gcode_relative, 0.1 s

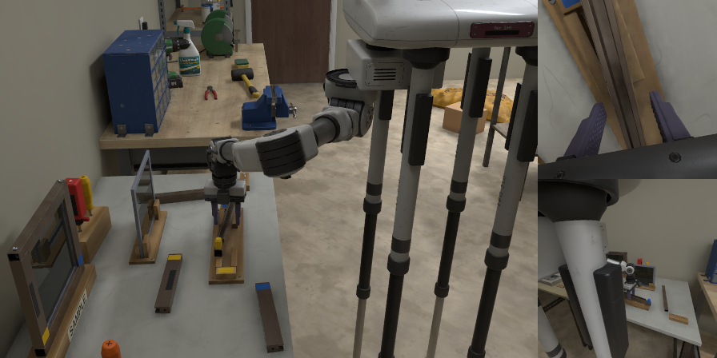R 576 -14 53, 0 -1 -100, -99 14 0, 52. Base. Camera 507 1308 852, -4 -89 -45, -100 5 -1

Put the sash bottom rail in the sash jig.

G4 P0
